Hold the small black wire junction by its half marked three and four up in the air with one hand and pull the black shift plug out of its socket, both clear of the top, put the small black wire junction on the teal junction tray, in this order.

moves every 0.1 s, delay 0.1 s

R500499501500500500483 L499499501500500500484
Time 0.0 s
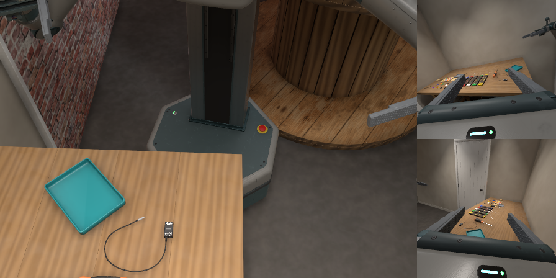C553 R405636411532508406405505468128e373702521 L578639352405507469470515594128e649669451

R504503495502500500500 L496501500502499500500
R511509486506501501478 L489504498506498499482
R521517474511502502500 L481509495511496498500
R529523463515503503483 L472514492516494496484
R535528457518504504500 L467518490519492496500
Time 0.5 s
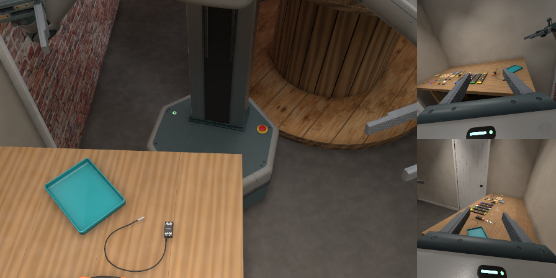C553 R410640406531515406405506470081e372700516 L574641351406511467468508594082e649668450

R537530454520504504483 L465519490520491495500
R539531454521505504500 L464520490521491496500
R539531455521504505483 L464519490521491495500
R540531456521504505500 L463520490521491496500
R540532457520504505500 L463519489521491495500
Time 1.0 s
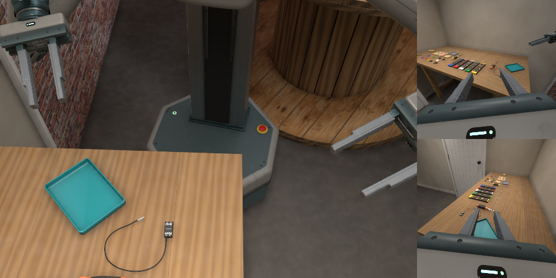C553 R425653386523543413403508478044e374693485 L559650346412528462457483588079e651660446

R542533458520504504500 L462520490521492495500
R542533459520504504500e529473440 L463519489521491495500
R543533460520504504500e518460444 L463519489521491495500
R542534462520504505500e514453448 L462519490521491495500
R542535464520504504500e518453450 L462519490521491495500
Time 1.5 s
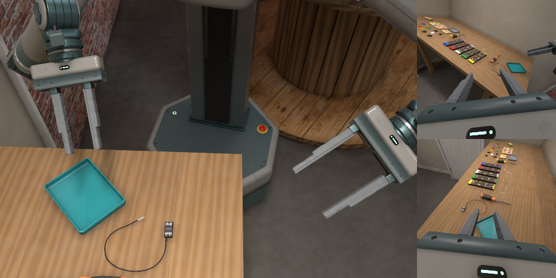C553 R442667367515568428401507486044e387684457 L544659341419545463445461573079e644656434

R543536466520504504500e527457452 L462519489522491495500
R544538469520504504500e534460454 L463519489522491496500
R545539472520504504500e545469457 L462519489521492496500
R546540477520504504500e552475461 L463519489521492495500
R548542484520504503500e554477465 L462519489521492495500
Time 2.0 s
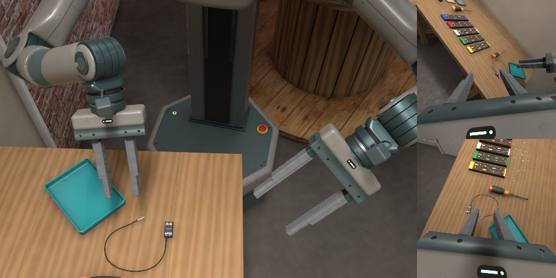C553 R460683353506586450400504494044e398666437 L528668336426561471434444551079e630656419

R547540493518504503500e552484473 L464518490520492495500
R543537503515503502500 L467516492518492495500
R535530510511502502500 L473513494515493496500
R526522514508502501500 L479509496511495497500
R516514512 L486505498507497498500
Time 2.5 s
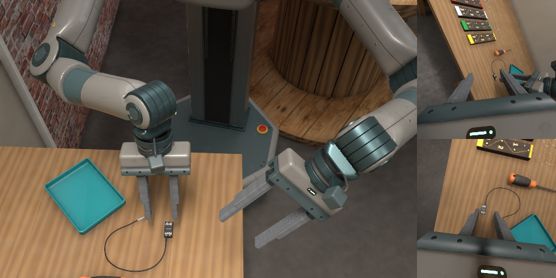C553 R478699351500596471400500500044e418661426 L515675331433572481426438527079e613655406

hold
R503502504501500500500 L497500500
hold
R500499502 L499499501
hold
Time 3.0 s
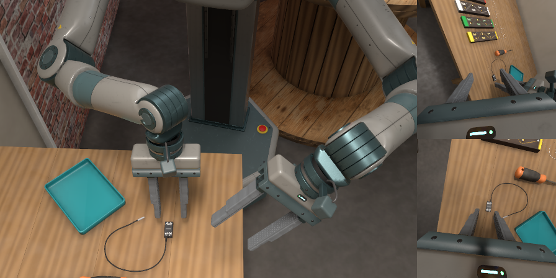C553 R481702353500597474400500501044e422662426 L512676330434573483425438523079e609654403

hold
hold
R499498502 L499498502
R498498502
L499498502
L499498502
R499499502
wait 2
R498505499
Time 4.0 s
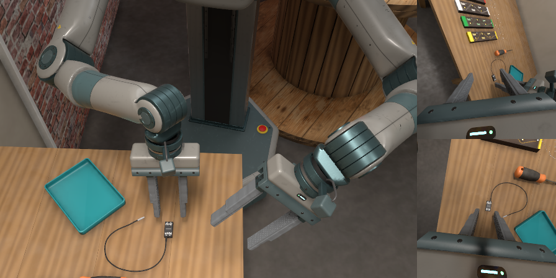C553 R481702354500597474400500501044e422662426 L512676331434573483425438523079e609654403

R497512497
R496517496
R496517496
R497514497
R498511498
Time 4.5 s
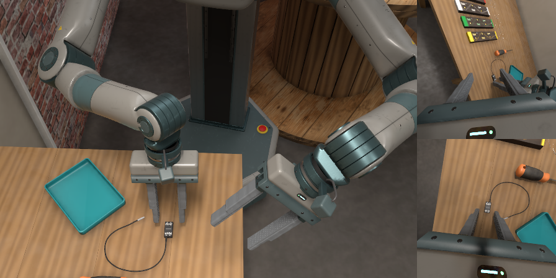C553 R480706352500597475400500501044e422664427 L512676331434573483425438523079e609654403

hold
hold
R500500501
R500499501499500500460
R500499501499500500460
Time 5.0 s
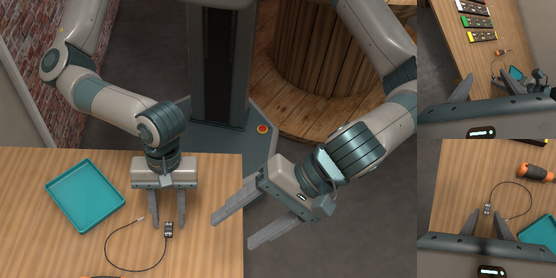C553 R480710351500597474400500501044e422665427 L512676331434573483425438523079e609654403

R499499501500500500474
hold
hold
hold
hold
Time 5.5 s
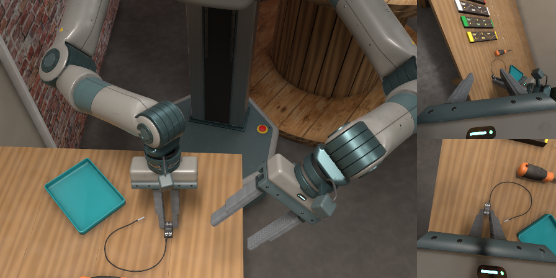C553 R479710351500597474400500501017e422665427 L512676331434573483425438523079e609654403

hold
R500490502497499499500 L491499505500500500483
R500481502494499499500 L482500509500500500466
R499474501489497498500 L468502515
R500472501484495497500 L458503519500500500483
R500473501480494496500 L452505521
R500474502478494496500 L451505521
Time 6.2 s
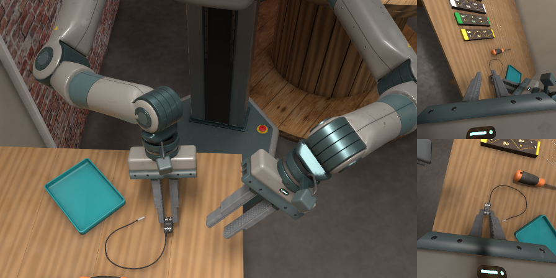C553 R480703351502593464400501498017e417665428 L504677334434573484425438523028e605656402

R500474502478494496500 L456506519500499500500
R501474502479494496500 L462506516
R502477502483495496500 L471506511
R502481502487496497500 L479504507
R501487502 L488503504
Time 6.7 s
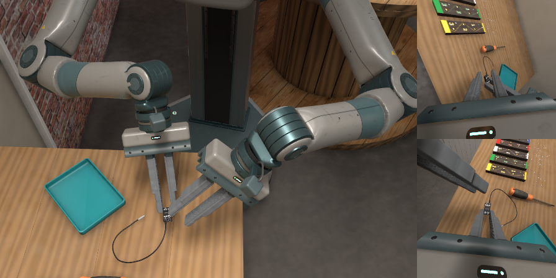C553 R480693352511578439401505488017e406670435 L486680341434574483425438522028e596659400

R501493502 L494501502
R500497501498499500500
hold
hold
R499499501500500500500
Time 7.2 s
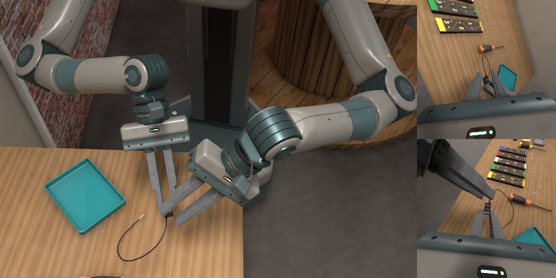C553 R480690352513573433401505486017e403670436 L483681342434573483425438522028e594659399

hold
hold
hold
hold
hold
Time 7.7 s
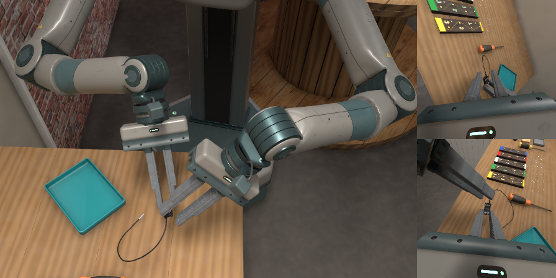C553 R480690352513574434401505486017e403670436 L483681342434573483425438522028e594659399

hold
hold
hold
R500499502
hold
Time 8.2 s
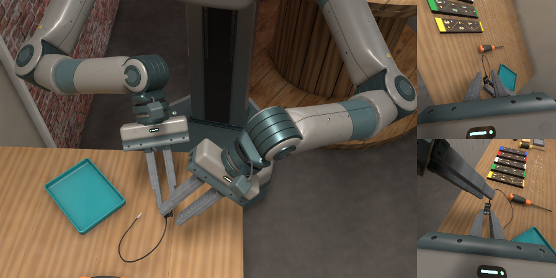C553 R480690352513574434401505486017e403670436 L483681342434573483425438522028e594659399

L498501501
L494507500501500500500
L490512499
L489513499502500500500
L490510499
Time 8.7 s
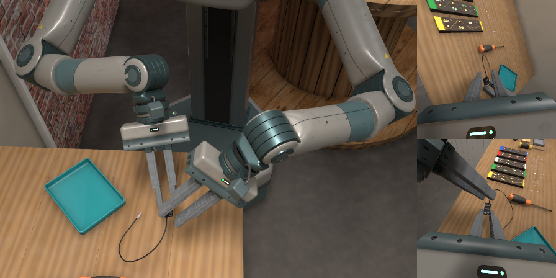C553 R480690352513574434401505486017e403670436 L482683342434574484425438522028e593660399

hold
L497502501
hold
L500499502500500500472
hold
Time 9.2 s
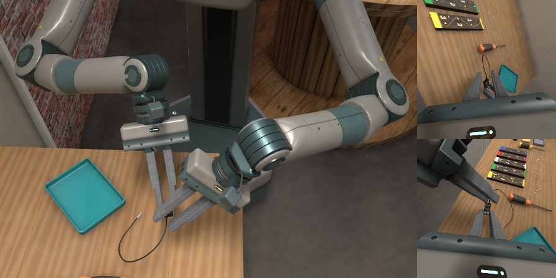C553 R480690352513574434401505485017e403670436 L480686341434574485425437521028e590661399

L500499501
hold
hold
hold
L499497499
L500496497
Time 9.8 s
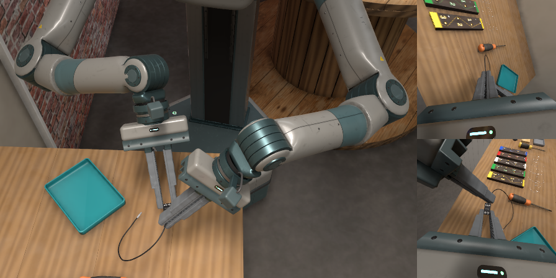C553 R480690352513574434401505486017e403670436 L480686341434574485425437521002e590661399

L500494494
L501493491
R500500503 L502491487
L502490484
L501491486
